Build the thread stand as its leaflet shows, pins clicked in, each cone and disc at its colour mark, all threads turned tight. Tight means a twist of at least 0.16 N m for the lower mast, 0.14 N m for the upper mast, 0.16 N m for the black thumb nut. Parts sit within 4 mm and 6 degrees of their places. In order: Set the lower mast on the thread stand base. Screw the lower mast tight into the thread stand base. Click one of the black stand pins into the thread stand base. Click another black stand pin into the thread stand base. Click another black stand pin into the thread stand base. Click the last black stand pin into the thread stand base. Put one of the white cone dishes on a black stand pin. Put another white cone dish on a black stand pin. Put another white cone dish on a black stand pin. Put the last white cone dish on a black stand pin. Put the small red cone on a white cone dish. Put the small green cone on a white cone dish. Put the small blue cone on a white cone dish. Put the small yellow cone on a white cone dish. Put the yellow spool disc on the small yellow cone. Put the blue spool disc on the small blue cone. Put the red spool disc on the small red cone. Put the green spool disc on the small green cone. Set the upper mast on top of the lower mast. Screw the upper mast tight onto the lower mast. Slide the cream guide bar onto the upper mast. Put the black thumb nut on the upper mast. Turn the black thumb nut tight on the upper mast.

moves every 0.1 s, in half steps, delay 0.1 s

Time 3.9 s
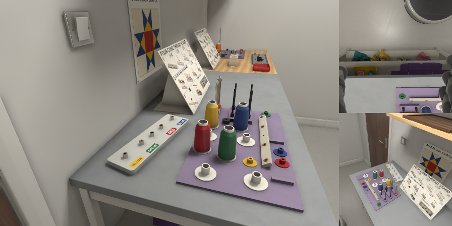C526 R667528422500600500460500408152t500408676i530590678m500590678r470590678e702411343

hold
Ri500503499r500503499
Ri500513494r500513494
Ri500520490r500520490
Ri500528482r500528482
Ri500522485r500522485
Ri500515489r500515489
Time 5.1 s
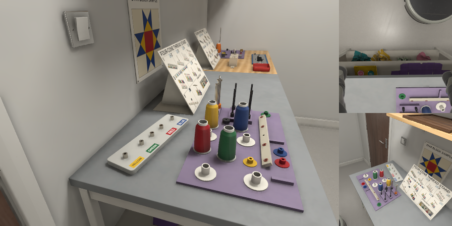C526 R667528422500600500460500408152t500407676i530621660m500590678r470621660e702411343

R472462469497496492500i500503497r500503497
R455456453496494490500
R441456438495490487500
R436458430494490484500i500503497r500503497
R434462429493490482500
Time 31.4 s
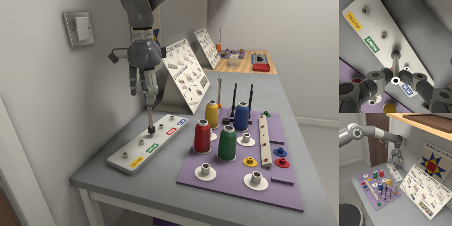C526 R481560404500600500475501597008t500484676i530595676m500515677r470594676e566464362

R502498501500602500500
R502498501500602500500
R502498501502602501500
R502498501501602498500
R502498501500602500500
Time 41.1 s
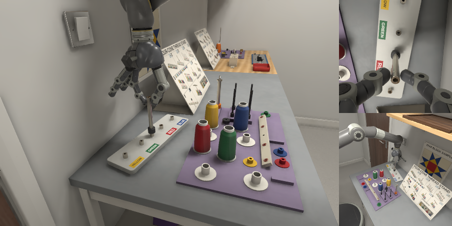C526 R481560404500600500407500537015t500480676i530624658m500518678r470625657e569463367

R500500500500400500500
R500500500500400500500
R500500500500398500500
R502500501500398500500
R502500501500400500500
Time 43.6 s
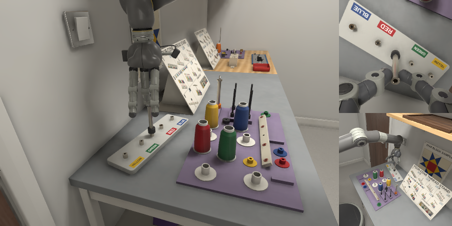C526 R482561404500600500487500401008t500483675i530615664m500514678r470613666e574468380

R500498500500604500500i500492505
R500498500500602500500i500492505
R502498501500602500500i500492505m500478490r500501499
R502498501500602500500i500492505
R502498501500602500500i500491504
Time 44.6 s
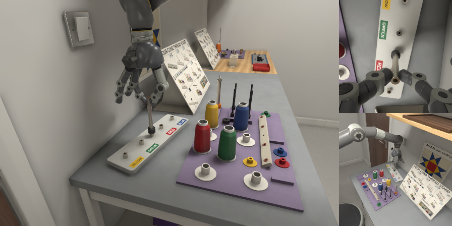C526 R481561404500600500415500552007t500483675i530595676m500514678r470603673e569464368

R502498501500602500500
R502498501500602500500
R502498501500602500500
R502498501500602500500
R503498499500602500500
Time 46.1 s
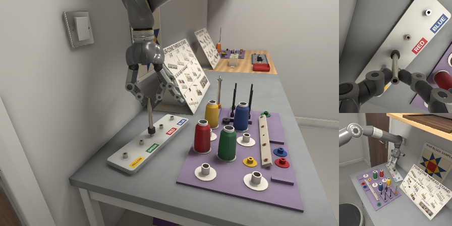C526 R482561405500600500600500504007t500483676i530595676m500514678r470603674e563466355

R501498498500500500500
Rt500511495i500499501m500482492r500504497
Rt500504498i500500501m500493497r500502499
R500498500500494500500t500499500i500500499m500501500r500501500
R500498500500458500500t500498500i500500499m500502500
R502500501500416500500t500497500m500503500
R502500501500400500500i500501500r500499500
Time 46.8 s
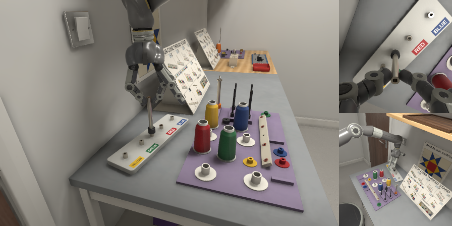C526 R482560404500600500598500518011t500481676i530594676m500516679r470603674e563465356

R500500500500398500500i500504499m500502500r500502499
R500500500500398500500r500501500
R500500500500398500500t500501500i500513493r500511493
R500500500500398500500i500516490r500510493
R500500500500398500500i500516490r500516488
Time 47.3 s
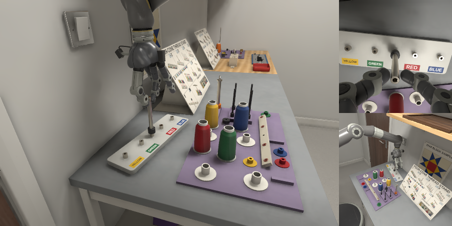C526 R482561404500600500540500592016t500479676i530600673m500518679r470605672e565464360

R500500500498398499500t500499500i500513491r500510492
R502500501498398499500t500499500i500509494r500507494
R500500500500398500500i500508494r500505496
R500498500500398500500i500506495r500505496
R501500498500398500500
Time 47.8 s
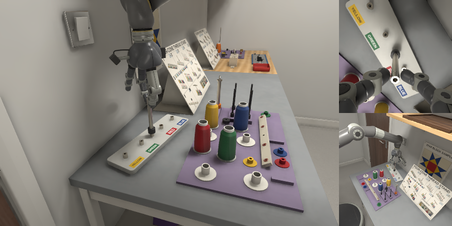C526 R482561405500600500445500583016t500479676i530621660m500518679r470617664e568464365

R502500501500400500500r500505496
R500500500500400500500i500501499r500504496
R500498500500398500500r500503497
R500500500500398500500r500503497
R499500502500398500500r500505496
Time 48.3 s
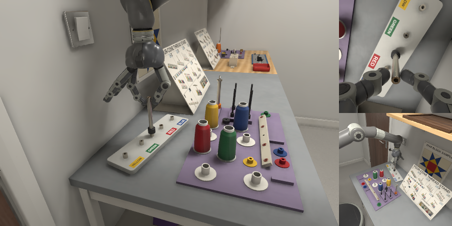C526 R482561404500600500400500500016t500479676i530624657m500518679r470622660e570463369

R500500500500398500500
R500500500501400498500r500503497
R502500501501400498500e508510523
R500500500500400500500
R501500503500402500500
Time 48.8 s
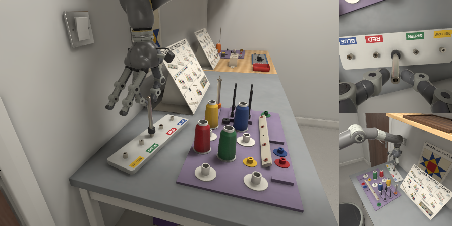C526 R482561404500600500444500417016t500479676i530624657m500518679r470625657e572465374

R501500498500404500500e510510524
R499500497500404500500e515518537
R501500503500430500500e512518533
R501500503500470500500
hold
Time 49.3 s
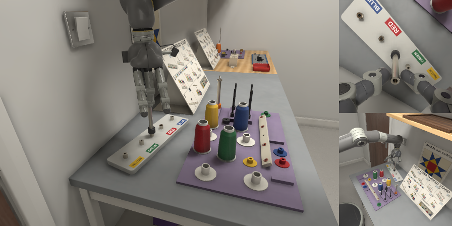C526 R482561405500600500527500404016t500479676i530624657m500518679r470625657e575468381

R499500497
Rt500501500m500498500
Rt500505500m500494500
hold
Rt500505500m500494499
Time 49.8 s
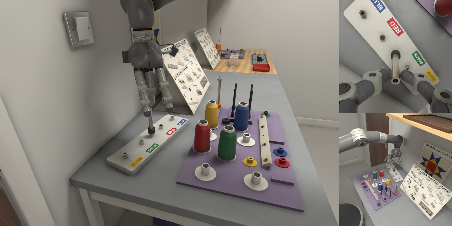C526 R482561404500600500530500404014t500480676i530624657m500517679r470625657e575468382

R500500500500502500500t500502499m500494498r500499501
Rt500507497i500496504m500486494r500494505
R500500500500502500500t500512494i500493506m500478490r500493506
R500500500500528500500t500514494i500493506m500477489r500493506
R500500500500568500500t500514494i500492506m500477489r500492506
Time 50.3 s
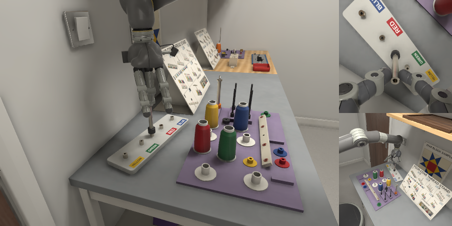C526 R482561404500600500528500404008t500482676i530622660m500514678r470621660e575468381

R500500500500592500500i500492506r500492506
R500500500500602500500i500492506r500492506e484484465
R500498500500606500500i500492505r500492505e480480455
R500498500500606500500i500492505r500492505
R501498503500604500500i500492505r500492505
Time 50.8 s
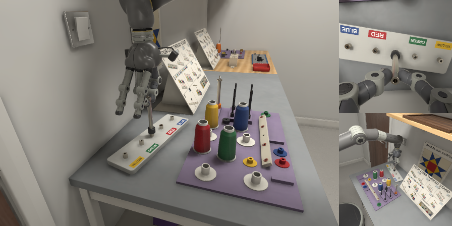C526 R482561404500600500447500415007t500483675i530610668m500514678r470610669e572465375

R501498503500600500500i500492505r500492505
R502498501500600500500i500492504
R502498501500602500500
R502498501500602500500
R502498501500602500500i500497501
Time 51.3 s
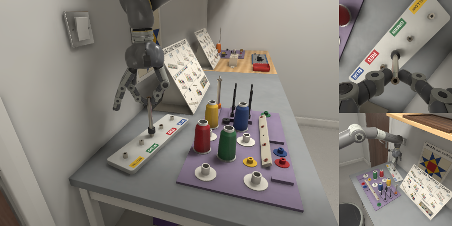C526 R481561404500600500400500497007t500483675i530598675m500514678r470600675e570464371

R502498501500602500500
R502498501500602500500
R502498501501602498500
R502498501501602498500
R502498501500602500500
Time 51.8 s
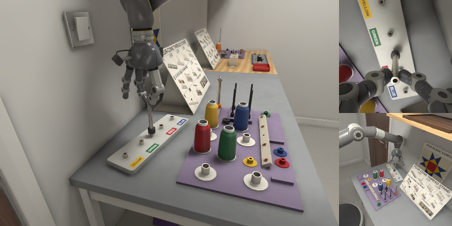C526 R481561405500600500443500582007t500483675i530595676m500514678r470599675e568464366

R503498499500602500500
R503498499500602500500
R503498499500602500500
R503498499500602500500
R503498499500602500500
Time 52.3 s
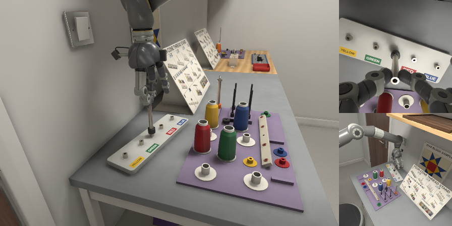C526 R481561405500600500537500593007t500483675i530595676m500514678r470599675e566464361

R503498499501602498500
R503498499501602498500
R501498498500602500500
R501498498500578500500
R501498498500536500500
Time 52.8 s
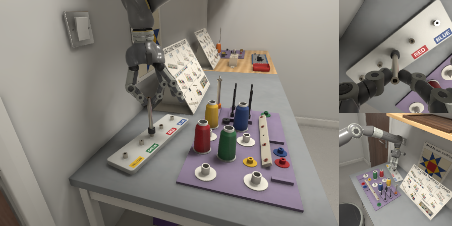C526 R482561405500600500598500520007t500483675i530595676m500514678r470599675e563465356

hold
hold
Rt500510496m500483493
R500498500500496500500t500504499m500494498
R500498500500482500500t500499500m500501500
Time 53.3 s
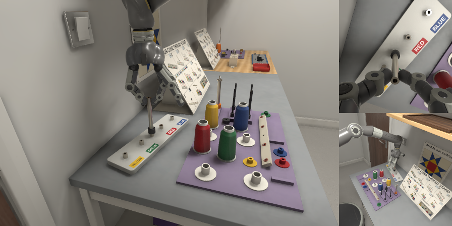C526 R482561405500600500600500505008t500483675i530595676m500514678r470599675e563465355

R500498500500468500500t500498500m500502500
R500498500500456500500t500497500m500503500
R500500500500448500500t500496499m500503499
R502500501502442501500t500487500i500514493m500513499r500512492
R500500500500434500500t500489500i500520489m500512499r500519488
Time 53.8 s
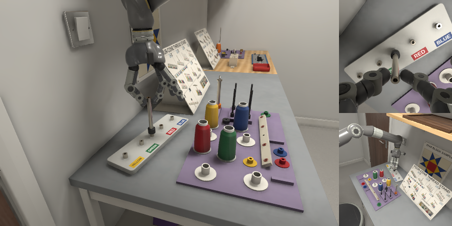C526 R481561404500600500591500542016t500479675i530595676m500518678r470599675e564465357

R500498500500428500500t500492500i500522486m500509500r500519487
R502500501500424500500t500497500i500515489r500514489
R500500500500420500500i500511491r500506495
R500500500500416500500r500507494
R500500500500412500500i500504496r500507494
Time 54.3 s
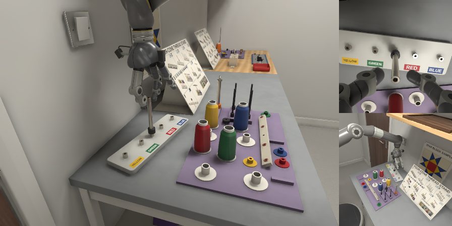C526 R481561404500600500540500592036t500470676i530621660m500529678r470618663e565464360

R500500500498410499500i500502498
R502500501498410499500r500503497e510502524
R500502500501410498500
R498512499509410484500i500501500
R496528494519410471500r500503497
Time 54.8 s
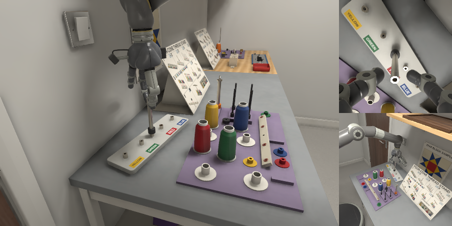C526 R482561405502600502455499589036t500470676i530624657m500529678r470622659e567464365

R493546491528412470500
R497552492532416475500
R503552493536418481500
R503552493538420488500
R505548493530426495500
